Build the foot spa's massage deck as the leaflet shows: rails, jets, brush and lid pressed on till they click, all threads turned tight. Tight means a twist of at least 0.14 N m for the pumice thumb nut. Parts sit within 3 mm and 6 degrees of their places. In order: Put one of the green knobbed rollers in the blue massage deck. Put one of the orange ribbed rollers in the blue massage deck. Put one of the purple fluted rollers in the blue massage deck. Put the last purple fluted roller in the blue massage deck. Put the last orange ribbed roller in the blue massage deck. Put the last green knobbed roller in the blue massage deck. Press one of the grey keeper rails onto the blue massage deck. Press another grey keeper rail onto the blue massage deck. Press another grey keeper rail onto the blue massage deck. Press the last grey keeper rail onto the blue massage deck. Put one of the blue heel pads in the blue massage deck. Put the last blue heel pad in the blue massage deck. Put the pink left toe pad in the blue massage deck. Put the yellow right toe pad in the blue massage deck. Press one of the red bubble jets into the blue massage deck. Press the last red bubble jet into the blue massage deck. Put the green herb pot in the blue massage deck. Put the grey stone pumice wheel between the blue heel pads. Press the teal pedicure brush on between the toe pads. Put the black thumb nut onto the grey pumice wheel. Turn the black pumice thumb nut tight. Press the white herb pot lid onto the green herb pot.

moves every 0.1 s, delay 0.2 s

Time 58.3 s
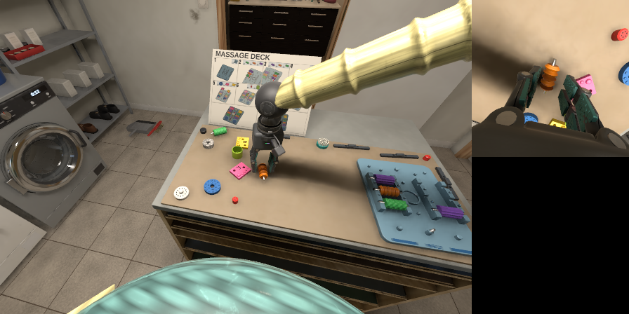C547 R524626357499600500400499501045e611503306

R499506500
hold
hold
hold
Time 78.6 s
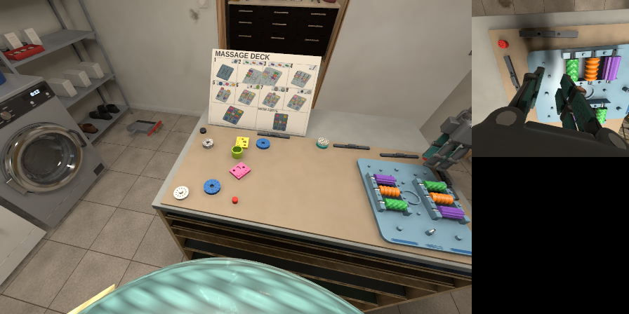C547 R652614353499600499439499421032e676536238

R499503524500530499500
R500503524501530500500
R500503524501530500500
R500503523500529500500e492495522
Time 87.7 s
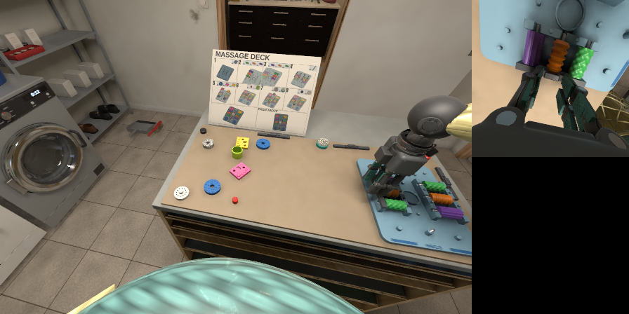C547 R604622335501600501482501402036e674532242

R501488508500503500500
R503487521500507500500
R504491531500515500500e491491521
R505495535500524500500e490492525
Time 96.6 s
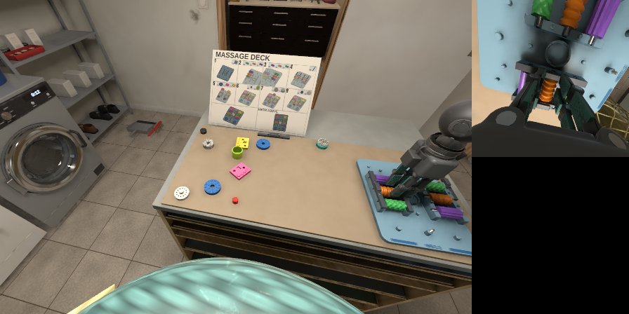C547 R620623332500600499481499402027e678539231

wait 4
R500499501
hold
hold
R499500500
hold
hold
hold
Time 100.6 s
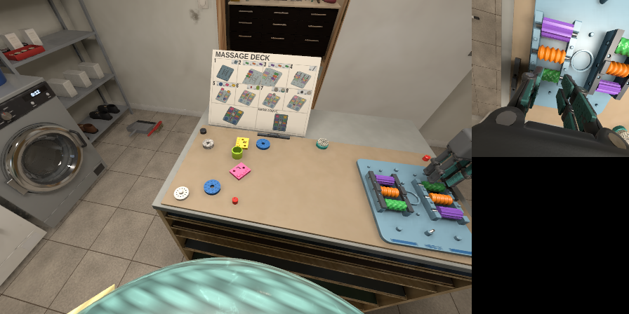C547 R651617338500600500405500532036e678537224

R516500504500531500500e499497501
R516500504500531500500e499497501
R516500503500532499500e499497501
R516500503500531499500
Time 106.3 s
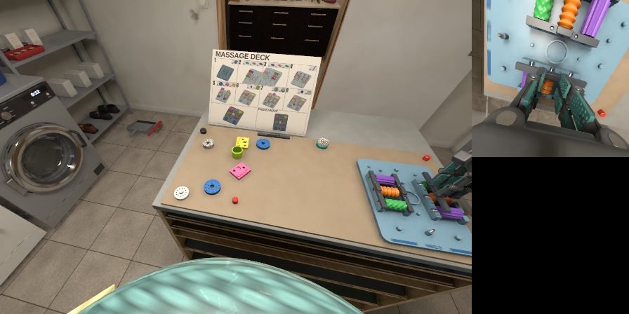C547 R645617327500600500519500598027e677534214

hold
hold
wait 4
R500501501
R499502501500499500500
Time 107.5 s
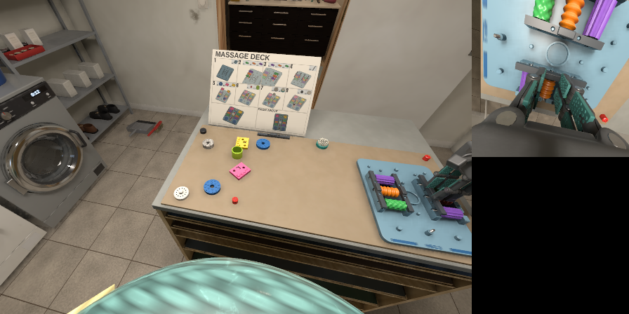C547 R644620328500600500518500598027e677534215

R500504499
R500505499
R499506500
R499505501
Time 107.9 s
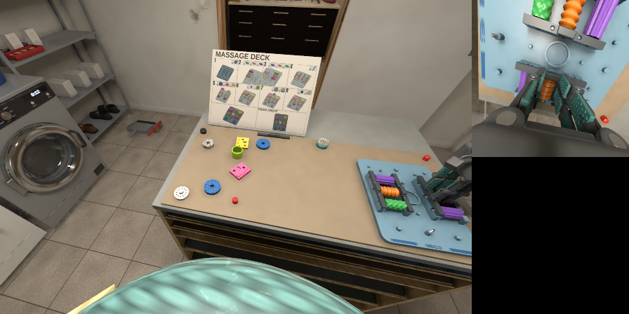C547 R645621328500600500518500598027e677534216

R499505500
R499506500
R499508500
R499509500
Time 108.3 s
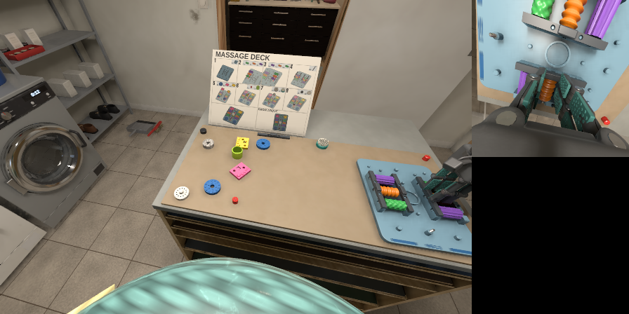C547 R645622328500600500518500598027e677534216

R499499501
hold
hold
hold
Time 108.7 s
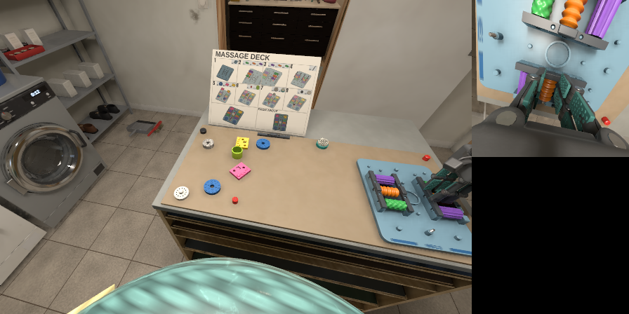C547 R644622328500600500518500598027e677534216

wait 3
R499498500
hold
hold
R499498501500500500510
R499498501500500500509
hold
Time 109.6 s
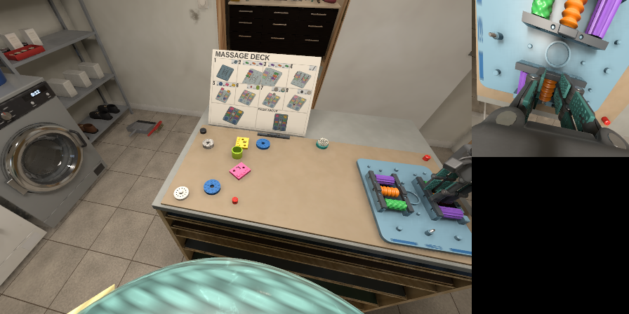C547 R644622328500600500518500598027e677534216

hold
R499497499
R499491500
R492487505
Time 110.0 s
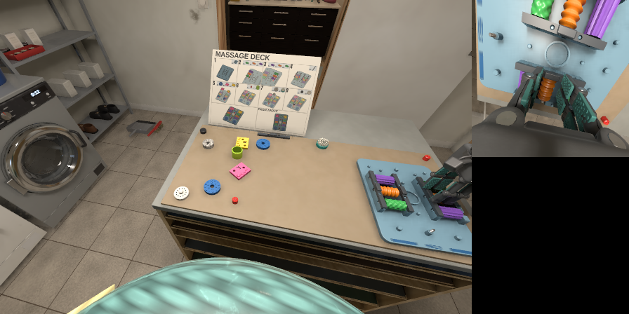C547 R644622328500600500518500598036e677534216

R481486514500498500500
R469490525500493499500e490478534
R458494534500486499500e487477548
R452498537500481500500e483479555
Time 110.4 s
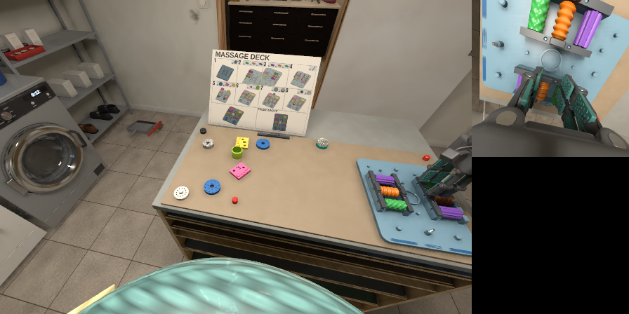C547 R639617332500600500515500599036e675529219

R450500539500477501500e481483556
R450501539500475501500e480487556
R450501539501475501500e479491555
R451501540501475500500e478494554
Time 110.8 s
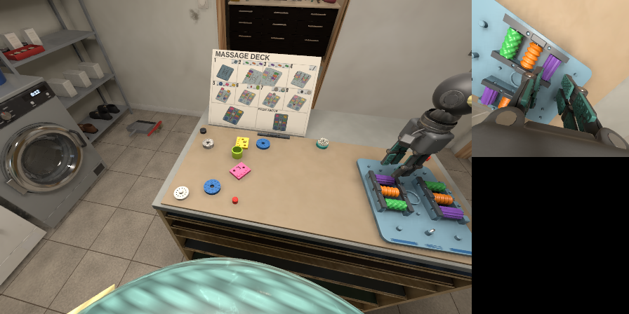C547 R619616348500600499485501599036e668520243

R450501539501475500500e476498554
R450501540501475501500e474500552
R451501539501475501500e473503550
R450500539500474500500e472505549
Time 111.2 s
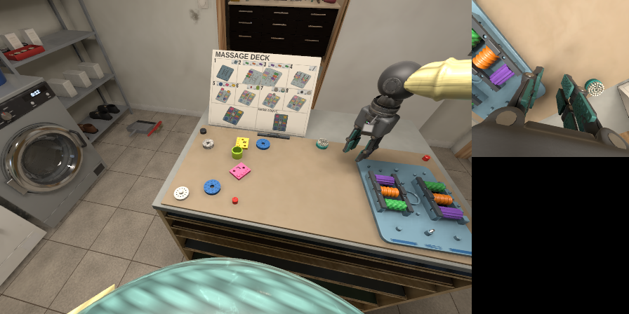C547 R595617368501600500445501584036e654516273

R450501539500474500500e470507548
R450501540501475501500e469509546
R451501540501475501500e467511544
R452501539501475500500e466513542
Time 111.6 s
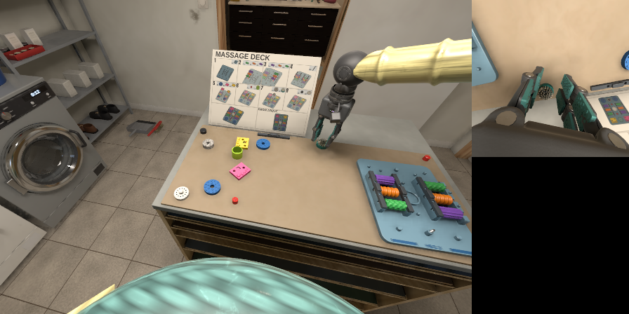C547 R576617383501600499421501561036e644518289

R452501538501476500500e465514540
R455501535501480501500e466513536
R461503531501486501500e468512531
R469506525501492500500e473511524
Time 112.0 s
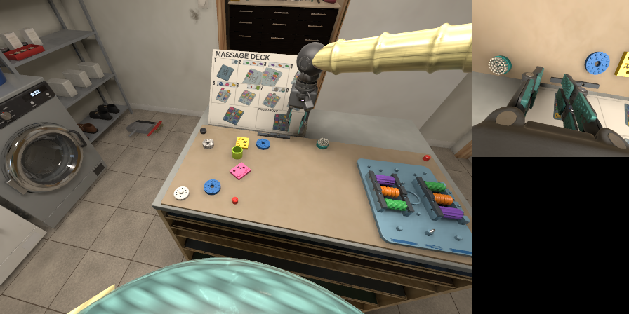C547 R554617400500600499404500528036e629524309

R477508519e479510518
R486509512
R494509505
R499507501
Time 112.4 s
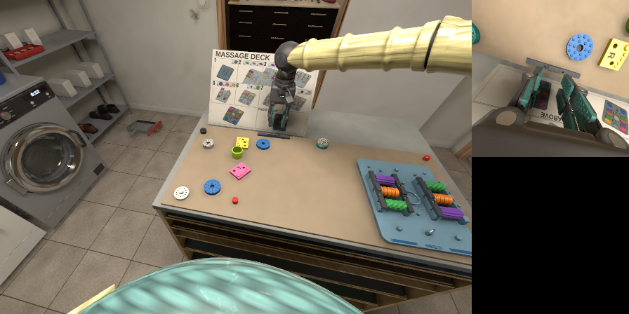C547 R542620410500600499402500518036e616529320

hold
hold
hold
hold
hold
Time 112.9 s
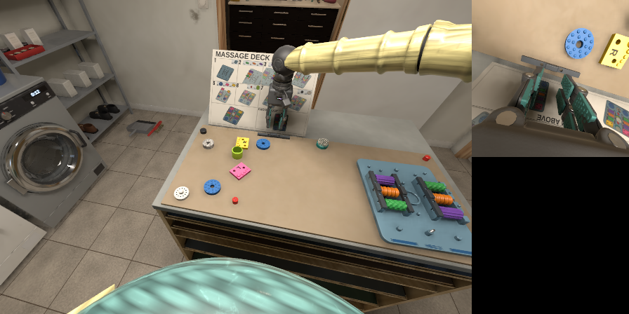C547 R541622410500600500402500518036e614530322

R500500500
hold
R501501500
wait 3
R500505497500500500504
R500510495
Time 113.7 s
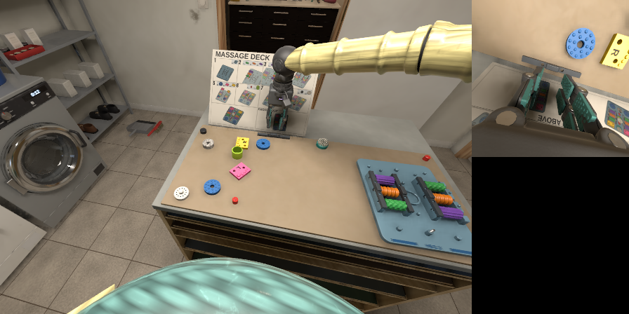C547 R541623410500600500402500518036e615530322

R500515494
R500517495e503508502
R500514496e503508502
R500509499e501505502
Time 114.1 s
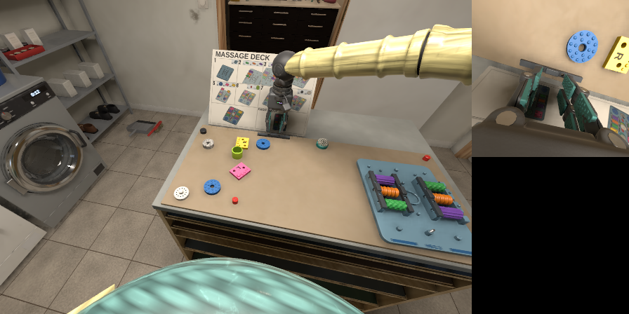C547 R541627409500600500402500518040e615531322

hold
hold
hold
hold
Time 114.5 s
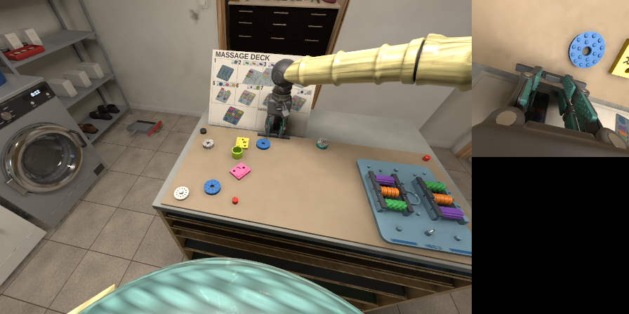C547 R541631408500600500402500518040e616533323

hold
R500500499500500500478
hold
R500500500
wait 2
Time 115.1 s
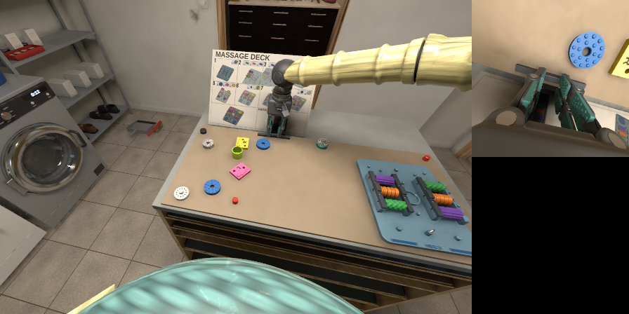C547 R542631408500600500402500518027e616533322

hold
R500497500
R500491500
R501481498
R505471496e506487490
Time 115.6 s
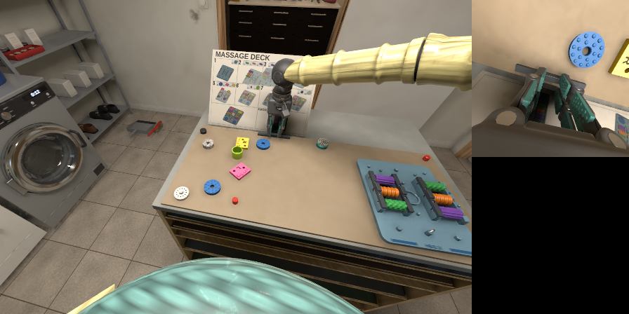C547 R542630408500600500402500518027e616533322

R517468488500498500500e517486482
R533474476500494500500e532487472
R545484468500488500500e542492465
R550492464499482500500e546499462
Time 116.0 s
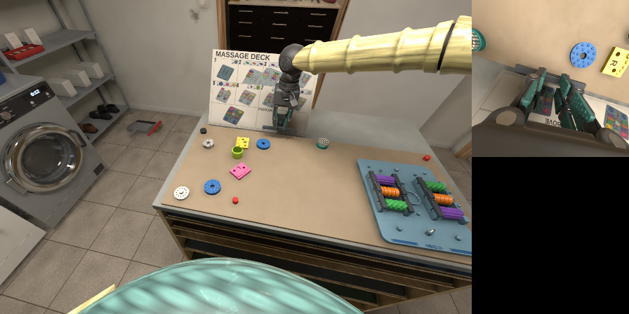C547 R547619404500600501401500516027e620527317

R551498463499478499500e547505460
R551499463499477499500e545507458
R551499463499476499500e543509456
R552499463499476499500e541511454
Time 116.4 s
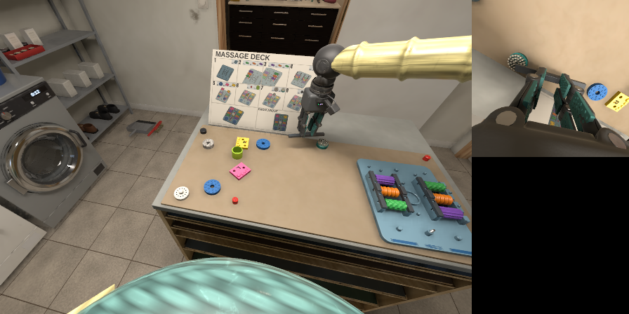C547 R571615386500600501401500484027e645527295

R552499463499476500500e539512452
R552499463499476500500e536513450
R551499463499476499500e533515449
R551500463499476499500e530517448
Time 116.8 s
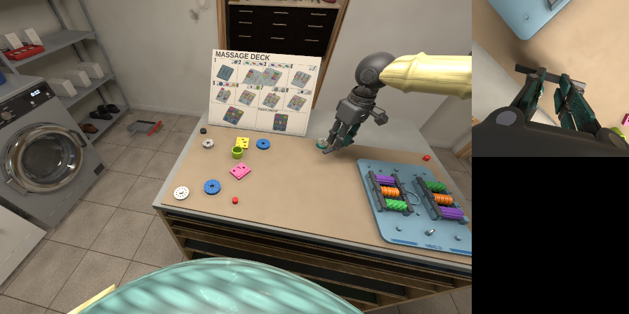C547 R591615372499600501412500453027e658531279

R551500464499476499500e527518448
R552499464499476499500e525520446
R552499463499476499500e522521445
R551499462499476499500e518522445
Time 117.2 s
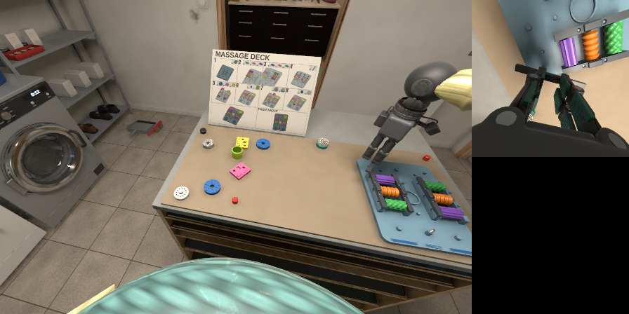C547 R613615356499600501434500425027e672538256

R551499463499477499500e515523445
R550499464499477499500e512524447
R546500467499481499500
R541502470499487499500
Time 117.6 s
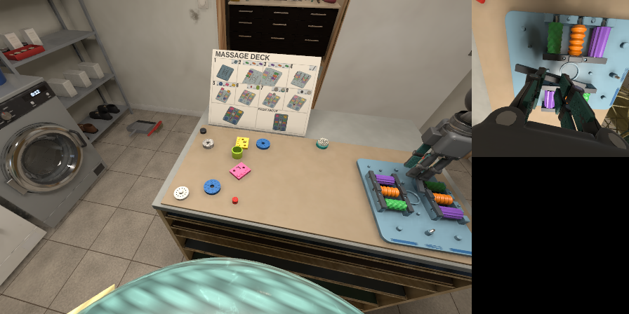C547 R636614340499600501465500407027e680548231

R533504476499492499500
R525507482
R515509489
R506509496
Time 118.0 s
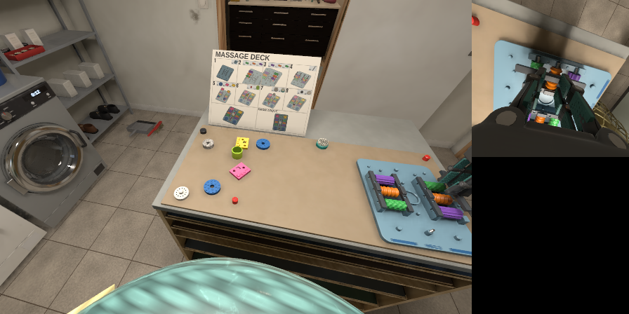C547 R652615328499600500482500402027e683557213

R501507499
hold
R499500500
hold
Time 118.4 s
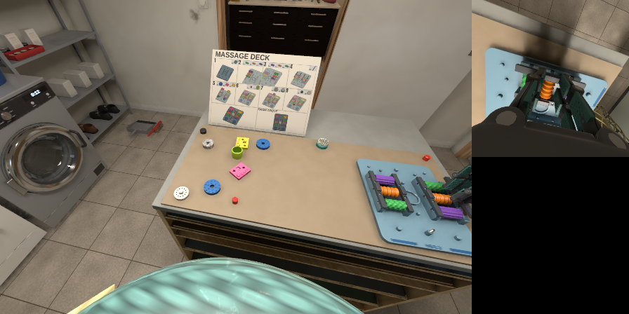C547 R655619326500600500482500402027e683560209

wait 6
R499499500
hold
hold
hold
R499501500
R499503500500499500500
R499504500
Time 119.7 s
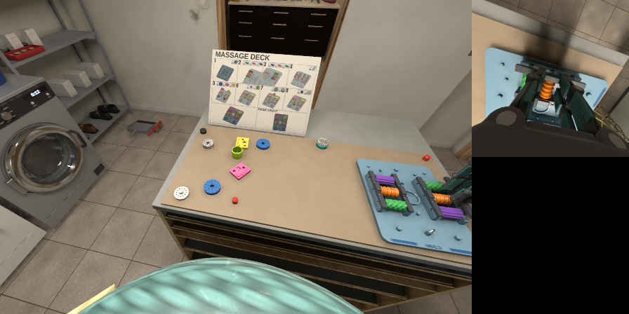C547 R655619326500600500482500402027e683560209

R499504499
R500504500
R500504500
R499504500
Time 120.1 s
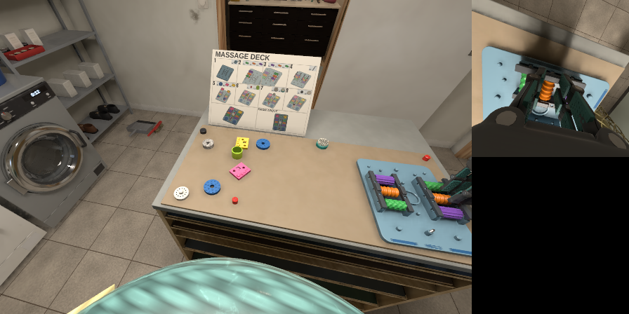C547 R655621325500600500483500402027e683560209

R499506500
R499507500
R499508500
R499509500
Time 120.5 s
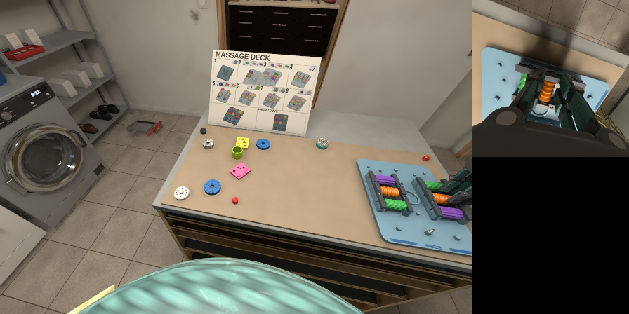C547 R655621326501600500483500401027e684560210

R500500500500500500500
R500500500500500501500
hold
hold
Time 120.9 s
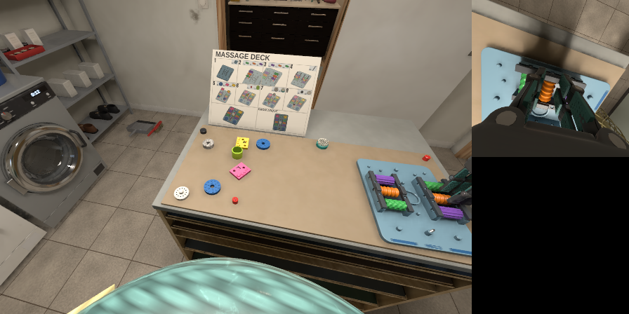C547 R655621326501600500483500402027e683560209

hold
hold
R499499500
R499498500
hold
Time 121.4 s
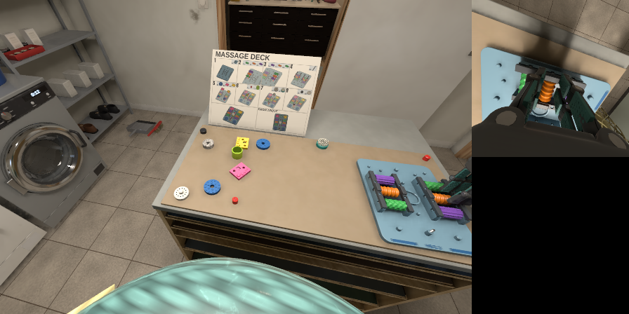C547 R655621326500600500483500402027e683560209

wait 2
R499500500
R499501500
R499503500
R499504500
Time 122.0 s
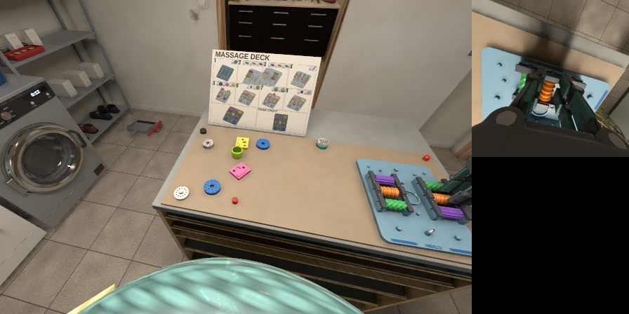C547 R655621326500600500483500402027e683560209

hold
R499503500
hold
R500503499
R499503500
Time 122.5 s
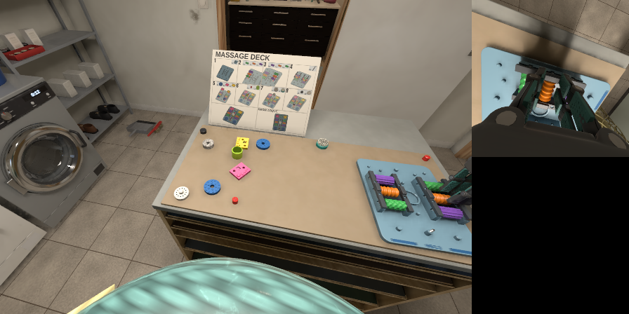C547 R655621326501600500483500402027e683560209

R498503500
R498503501
R499503501
R500503501
hold
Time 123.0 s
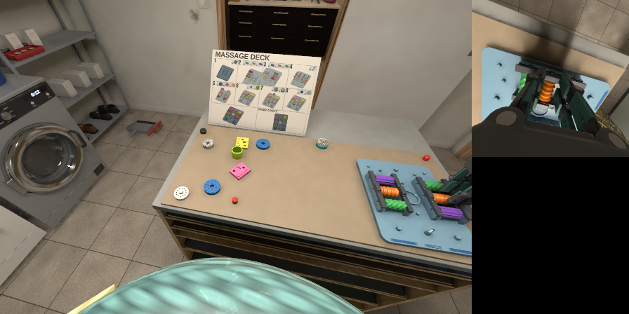C547 R655621326501600500483500402027e683560210

R500502500
R499500499
R499500500
R499503500
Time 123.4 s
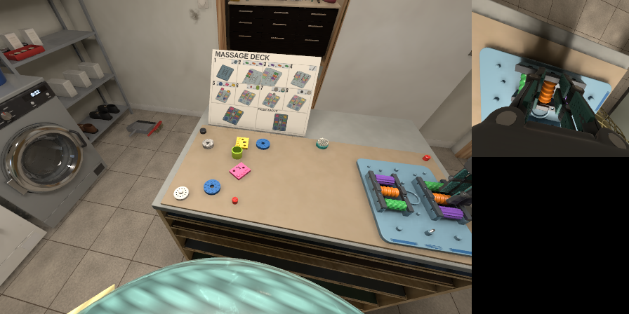C547 R655622326500600500483500402027e683560209

R499504500
R499506500
R500507500
hold
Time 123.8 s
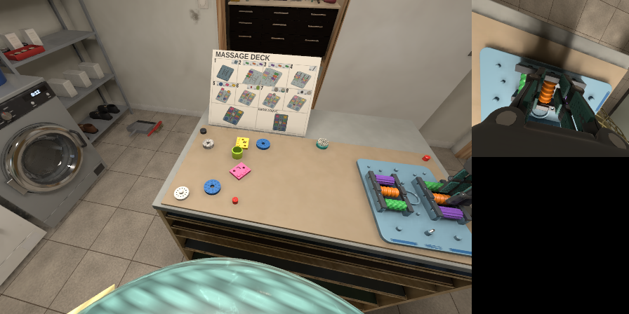C547 R655622326501600500483500402027e684560209

R500507500500500500500
hold
R500508500
R500509500499501500500
